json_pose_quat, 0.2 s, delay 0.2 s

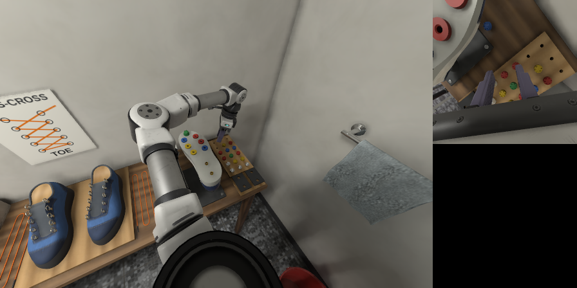R 793 -2 130, -11 29 -95, 99 -1 -12, 36. Base. Camera 251 2 640, 70 1 -72, 2 -100 0
{"arm": {"position": [0.793, -0.002, 0.130], "rotation": [0.143, -0.708, -0.689, -0.061], "gripper": 0.036}, "base": [0.000, 0.000, 0.000]}

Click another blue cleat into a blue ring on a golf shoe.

{"arm": {"position": [0.804, 0.020, 0.099], "rotation": [0.227, -0.607, -0.755, -0.100]}}
